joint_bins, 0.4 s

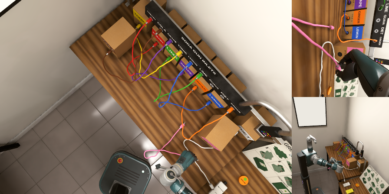R joints 69 58 -96 130 13 -101 50, 468 -262 93, 10 -72 -69, 99 15 0, 5, tips 15 33 124, 16 60 125, 7 46 62, -10 43 55, -22 42 50. Torso joints 729. Base. Camera 569 88 1338, 8 3 -100, 43 -90 1

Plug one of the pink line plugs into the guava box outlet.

129 160 121 142 108 191 97 0 127 129 128 128 126 127 128 127 129 128 128 128 128 128 128 128 128 128 128
